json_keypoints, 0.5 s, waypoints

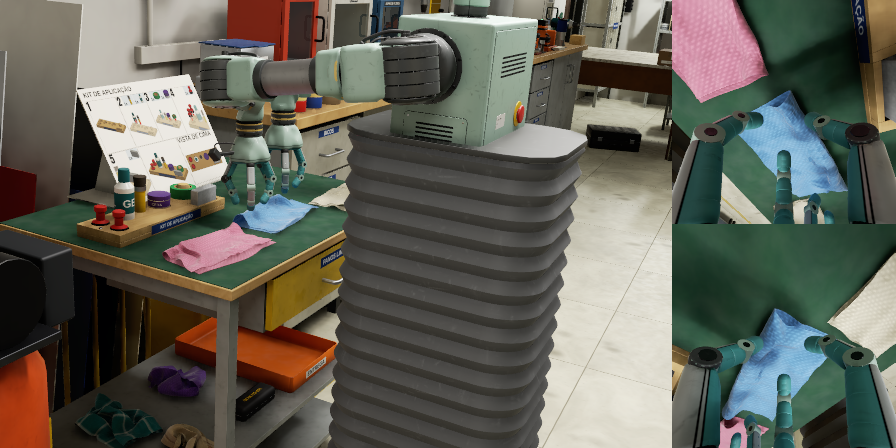R 528 -206 860, -5 0 -100, -99 -13 5, 54, tips 0 -35 147, 30 17 147, -30 18 147. L 510 -35 860, -5 0 -100, 99 12 -5, 54, tips 0 35 147, 30 -18 147, -31 -18 147. Base. Camera -470 1428 1382, 44 -85 -31, -88 -48 6
{"right": {"points": [534.7, -206.5, 979.4, 565.0, -201.4, 857.6, 491.6, -210.8, 861.5], "thumb": [0.0, -35.3, 146.9], "index": [30.2, 17.4, 146.6], "middle": [-30.3, 17.6, 146.8]}, "left": {"points": [516.1, -35.3, 979.9, 546.6, -30.2, 858.2, 473.0, -39.4, 862.0], "thumb": [0.0, 35.0, 146.8], "index": [30.3, -17.7, 146.9], "middle": [-30.7, -17.8, 146.7]}, "base": [0.0, 0.0, 0.000]}

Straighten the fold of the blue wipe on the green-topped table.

{"right": {"points": [543.5, -206.9, 961.4, 573.9, -201.4, 839.7, 500.6, -210.2, 843.5], "thumb": [0.0, -34.9, 146.9], "index": [29.9, 17.3, 146.5], "middle": [-30.0, 17.6, 146.8]}, "left": {"points": [515.2, -42.5, 961.9, 545.9, -37.6, 840.3, 472.4, -46.4, 843.9], "thumb": [0.0, 34.5, 146.8], "index": [30.0, -17.6, 146.8], "middle": [-30.2, -17.4, 146.6]}, "base": [0.0, -0.4, 0.000]}
